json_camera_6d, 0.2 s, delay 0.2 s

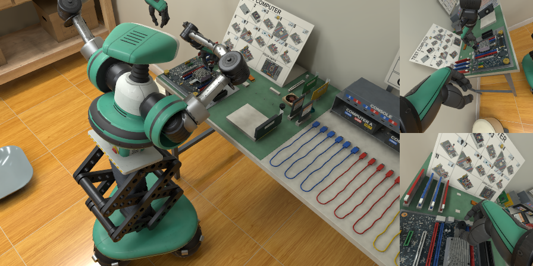R 51 -323 1692, 1 67 74, 95 -25 21, 15, tips 15 27 124, 15 69 125, 7 45 63, -10 42 56, -22 41 51. L -193 -524 1749, 2 67 74, -94 -24 24, 13, tips 15 -33 125, 24 -61 126, 7 -61 126, -10 -41 66, -21 -39 59. Base. Camera 1964, -1 -67 -74
{"right": {"position": [0.051, -0.323, 1.692], "rotation": [-0.327, -0.699, 0.636, 0.945, -0.250, 0.210], "gripper": 0.015, "thumb": [0.015, 0.027, 0.124], "index": [0.015, 0.069, 0.125], "middle": [0.007, 0.045, 0.063], "ring": [-0.010, 0.042, 0.056], "little": [-0.022, 0.041, 0.051]}, "left": {"position": [-0.193, -0.524, 1.749], "rotation": [-0.339, 0.703, -0.624, -0.940, -0.242, 0.238], "gripper": 0.013, "thumb": [0.015, -0.033, 0.125], "index": [0.024, -0.061, 0.126], "middle": [0.007, -0.061, 0.126], "ring": [-0.010, -0.041, 0.066], "little": [-0.021, -0.039, 0.059]}, "base": [0.000, 0.000, 0.000]}

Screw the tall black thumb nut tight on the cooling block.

{"right": {"position": [0.054, -0.322, 1.691], "rotation": [-0.952, -0.226, 0.208, 0.308, -0.707, 0.637], "gripper": 0.018, "thumb": [0.015, 0.024, 0.124], "index": [0.015, 0.070, 0.125], "middle": [0.006, 0.044, 0.072], "ring": [-0.010, 0.040, 0.062], "little": [-0.021, 0.040, 0.057]}, "left": {"position": [-0.192, -0.524, 1.749], "rotation": [-0.340, 0.703, -0.625, -0.940, -0.243, 0.237], "gripper": 0.014, "thumb": [0.015, -0.032, 0.125], "index": [0.024, -0.061, 0.126], "middle": [0.007, -0.060, 0.126], "ring": [-0.010, -0.041, 0.066], "little": [-0.021, -0.040, 0.059]}, "base": [0.000, 0.000, 0.000]}
